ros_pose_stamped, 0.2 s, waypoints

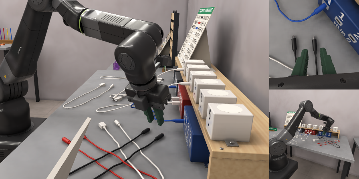R 644 -247 72, 24 39 -89, 85 -53 0, 23. Base. Camera 642 -938 362, -8 96 -28, 100 9 1
pose: {position: {x: 0.6438, y: -0.2473, z: 0.0716}, orientation: {x: -0.850, y: -0.472, z: -0.206, w: 0.113}}
gripper: {position: 0.0229}
base: {forward: 0.0000, left: 0.0000, turn_left: 0.000}

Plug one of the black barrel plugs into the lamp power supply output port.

pose: {position: {x: 0.6456, y: -0.2451, z: 0.0676}, orientation: {x: -0.852, y: -0.468, z: -0.206, w: 0.113}}
base: {forward: 0.0002, left: -0.0001, turn_left: 0.000}
